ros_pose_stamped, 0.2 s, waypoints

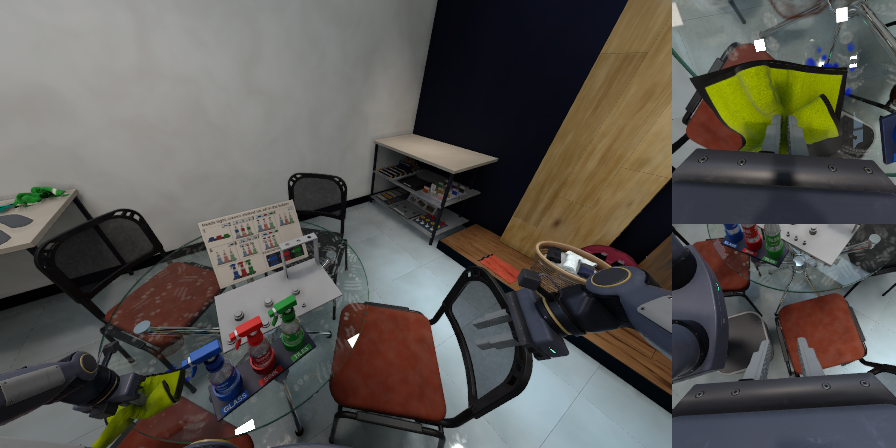R 348 -256 306, 13 57 -81, 98 -21 1, 35. L 204 561 35, 12 -5 -99, 36 -93 9, 8. Base. Camera 58 13 760, 81 11 -57, 13 -99 0
right_pose: {position: {x: 0.3478, y: -0.2559, z: 0.3055}, orientation: {x: -0.740, y: -0.597, z: -0.242, w: 0.191}}
right_gripper: {position: 0.0351}
left_pose: {position: {x: 0.2041, y: 0.5607, z: 0.0348}, orientation: {x: 0.981, y: 0.185, z: 0.056, w: 0.034}}
left_gripper: {position: 0.0082}
base: {forward: 0.0000, left: 0.0000, turn_left: 0.000}

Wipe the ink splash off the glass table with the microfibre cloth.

right_pose: {position: {x: 0.3485, y: -0.2557, z: 0.3053}, orientation: {x: -0.743, y: -0.594, z: -0.243, w: 0.189}}
left_pose: {position: {x: 0.2054, y: 0.5604, z: 0.0239}, orientation: {x: 0.981, y: 0.184, z: 0.057, w: 0.035}}
left_gripper: {position: 0.0043}
